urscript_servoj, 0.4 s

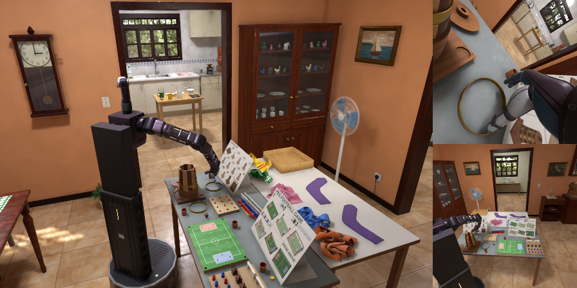R joints 47 68 -104 65 1 22 52, 397 -428 67, 11 -13 -99, 70 71 -1, 81, tips 12 -8 104, 20 87 105, 5 87 105, -8 33 55, -18 33 50. Torso joints 831. Base. Camera -1287 -1267 1127, 83 40 -38, 43 -90 -2
servoj([0.8203, 1.1826, -1.8138, 1.1352, 0.0139, 0.3904, 0.9018])
rq_move(0)
set_thumb([0.012, -0.008, 0.104])
set_index([0.020, 0.087, 0.105])
set_middle([0.005, 0.087, 0.105])
set_ring([-0.008, 0.033, 0.055])
set_little([-0.018, 0.033, 0.050])
set_torso([0.831])
set_base([0.000, 0.000, 0.0000])

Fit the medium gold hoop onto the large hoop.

servoj([0.7163, 1.1017, -1.7405, 1.0114, 0.0748, 0.4165, 0.8262])
set_thumb([0.012, -0.009, 0.104])
set_little([-0.018, 0.032, 0.049])
set_base([0.000, 0.000, -0.0001])
